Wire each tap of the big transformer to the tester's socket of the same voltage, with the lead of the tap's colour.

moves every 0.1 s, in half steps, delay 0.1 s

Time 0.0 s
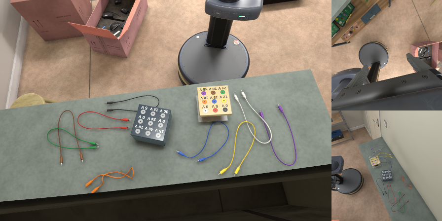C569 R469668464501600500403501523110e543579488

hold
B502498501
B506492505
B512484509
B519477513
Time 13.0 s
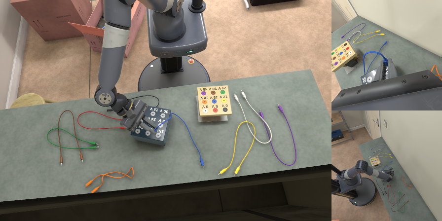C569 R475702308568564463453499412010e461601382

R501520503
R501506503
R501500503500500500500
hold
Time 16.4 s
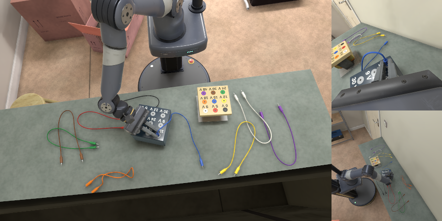C569 R476715308575553459452501412010e453614373

hold
hold
R501496503500500500516
hold
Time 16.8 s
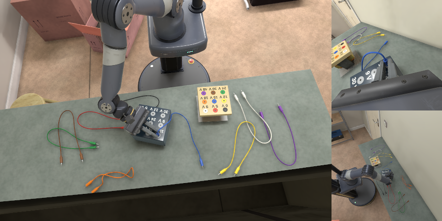C569 R476715308575553460452501412009e453614373

hold
hold
hold
hold
R493492506499502502500
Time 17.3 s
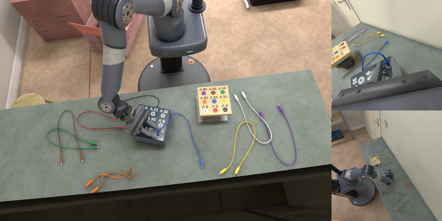C569 R476714308575553460452501412025e453614373

R479478513498504504500
R471462518494502515500
R467448516489496530500
R476438511485490539500
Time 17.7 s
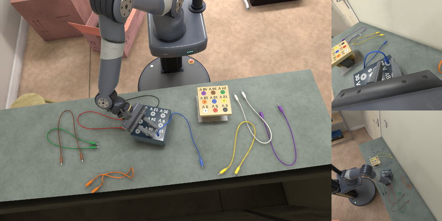C569 R472710310571556457451497413025e453609377

R487434505483486545500
R500434500480482546500
R509434495480480546500
R515434491479480545500
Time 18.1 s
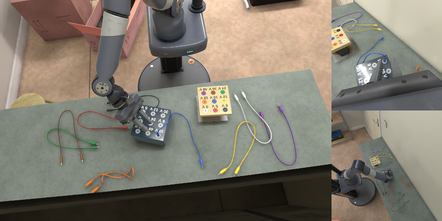C569 R469697311555571455465472411025e463595389

R518436488479478545500
R523440488479478543500
R528442486478478541500
R538446481476474540500
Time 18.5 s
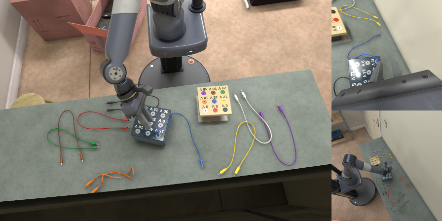C569 R473683309537579451493450414025e474586400

R546454478476472540500
R553464477477472538500
R559474473479470539500
R564486473480470537500
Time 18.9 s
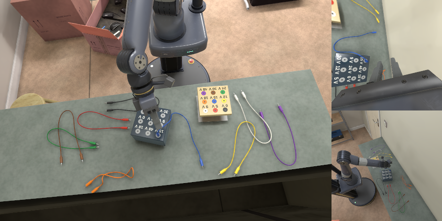C569 R482673304523579443527438426025e482582407

R566496472481468535500
R568512472483466536500
R565530471483466536500
R560548476484466537500
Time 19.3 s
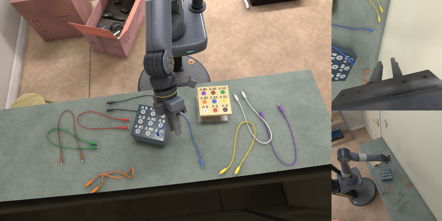C569 R497673298516576437561442446025e487583405

R552564481486466538500
R541574485488464538500
R535584489489464537500
R525570493490470528500
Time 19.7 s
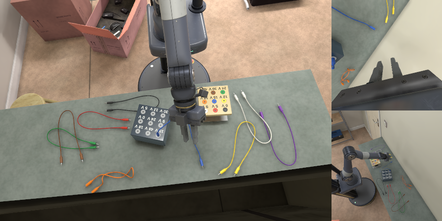C569 R508686292512573433587460472025e493588394

R512544498493482517500
R504524500496490509500
R504520500497492507500
R504520500497492507500
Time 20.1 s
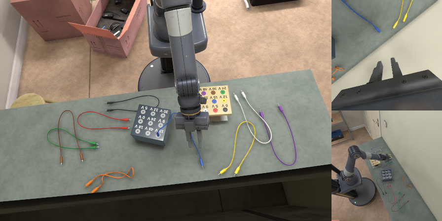C569 R512698291512571431596473489025e496593386

R502520501497492507500
R504520502498490506500
R506520501498490506500
R506522501498490506500
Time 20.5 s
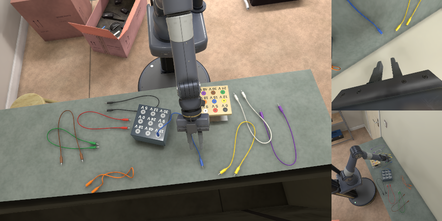C569 R513702291512570430598479495025e497595383

R509542499495480511500
R514578497491466520500
R517596496489462521500
R517596496488464519500
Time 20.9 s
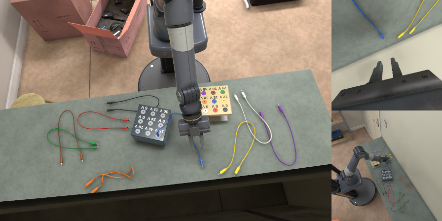C569 R516713290517569430599488512025e498602376

R513578499491474511500
R506554501498488504500
R501530503502496501500
hold
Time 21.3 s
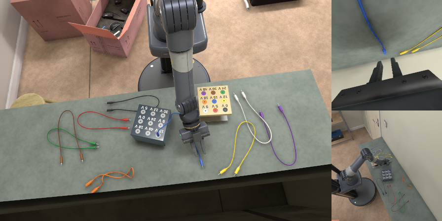C569 R519731289524567430595499531025e499615364

R498500504500500500500
hold
hold
R499498497498500499504
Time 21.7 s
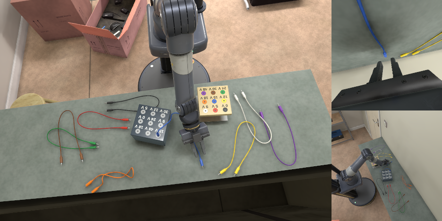C569 R519732289524567430595499532025e499616364

R504506486492496499500
R506518475486494496500
R507528473486492496500
R506532476486494496500
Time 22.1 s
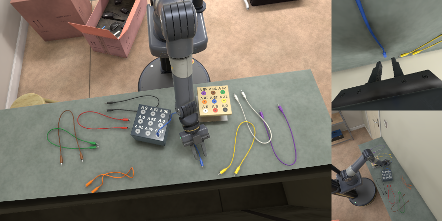C569 R520734286527563427594499534029e499620361

R502528486
R499520497
R499508502
R499502502
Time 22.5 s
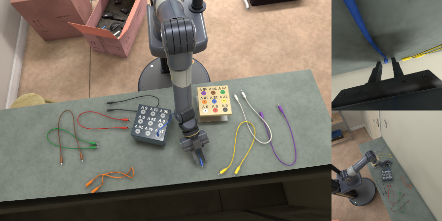C569 R520740282530558425593500537029e498628357

R499500502500498500471
hold
hold
hold
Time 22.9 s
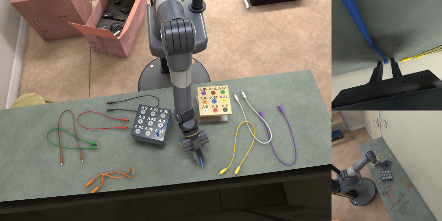C569 R521741283531558425593500538020e498628357

hold
hold
hold
hold
R499484502500506496500
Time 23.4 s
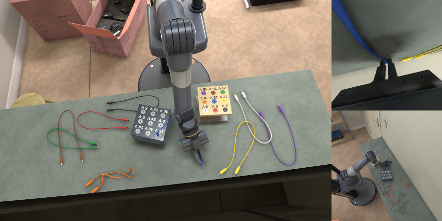C569 R521741283531558425593500538010e498628357

R498466504500510489500
R498460504503518482500
R498464506507528473500
R499468508508532466500
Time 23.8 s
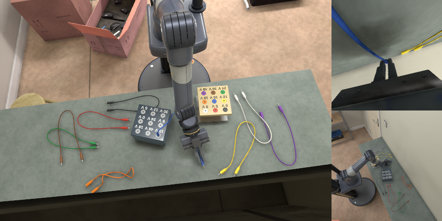C569 R520734283528557423596489527010e499624359

R500472511509534465500
R500476511509536465500
R498478510509536465500
R497478512509536465500
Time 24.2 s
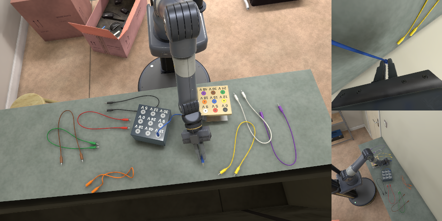C569 R520729285522555419593462499010e501619362

R499478513509536465500
R499478513507536464500
R499480513507536464500
R499478513507536464500
